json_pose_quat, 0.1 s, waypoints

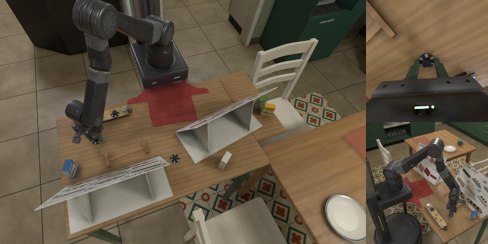R 365 -428 819, 0 0 -100, -44 -90 0, 38. Base. Camera 967 -253 1770, -49 23 -84, 36 93 4
{"arm": {"position": [0.365, -0.428, 0.819], "rotation": [0.001, -0.974, 0.225, 0.000], "gripper": 0.038}, "base": [0.000, 0.000, 0.000]}

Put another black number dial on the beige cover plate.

{"arm": {"position": [0.365, -0.428, 0.820], "rotation": [0.001, -0.973, 0.232, 0.003], "gripper": 0.000}, "base": [0.000, 0.000, -0.001]}
